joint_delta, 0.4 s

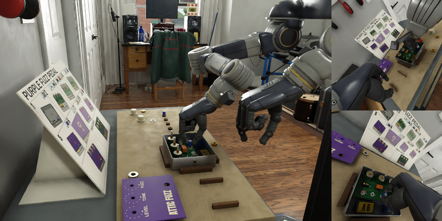R joints 8 72 -91 95 34 -101 103, 472 6 56, 3 -2 -100, 94 -33 3, 1, tips 16 36 123, 16 58 125, 7 45 63, -10 43 56, -22 42 51. L joints 76 63 -66 128 69 -87 15, 397 226 168, 2 -1 -100, -91 42 -3, 12, tips 15 -28 125, 15 -66 126, 6 -44 74, -10 -40 66, -21 -39 60. Torso joints 485. Base. Camera 669 680 405, -17 -93 -34, -99 17 1

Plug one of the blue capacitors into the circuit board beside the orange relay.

R498501492498502505507499t501515495i503483494r500500500l500500500 L500500500500500500500501t500500500i500500500m500500500r500500500l501500500 B500500500
